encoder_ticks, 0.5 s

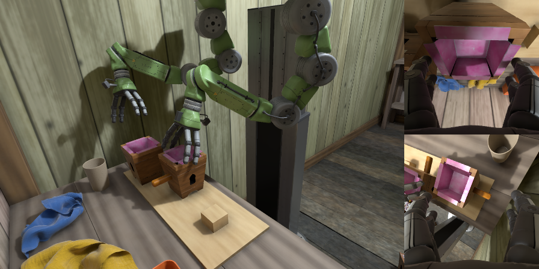R joints 32 -25 87 56 98 -158 126, 459 -307 241, 22 37 -90, 29 -91 -30, 126, tips 18 -74 147, 18 74 147, -18 74 147, -18 -74 147. L joints -41 -17 39 101 121 125 74, 440 -27 164, 45 -5 -89, 12 99 0, 126, tips 19 74 146, 18 -74 146, -18 -72 147, -18 72 147. Torso joints 813. Base. Camera 850 569 542, -60 -69 -41, -73 68 -8
2413,1769,3043,2686,3162,246,3479,126,18,-74,147,18,74,147,-18,74,147,-18,-74,147,1584,1855,2497,3201,3424,3471,2890,126,19,74,146,18,-74,146,-18,-72,147,-18,72,147,813,0,0,2048

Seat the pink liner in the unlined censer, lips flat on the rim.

2413,1768,3043,2686,3162,246,3479,126,18,-74,147,18,74,147,-18,74,147,-18,-74,147,1565,1816,2633,3198,3298,3634,2767,126,19,75,146,18,-74,147,-18,-74,147,-18,74,147,813,0,0,2048
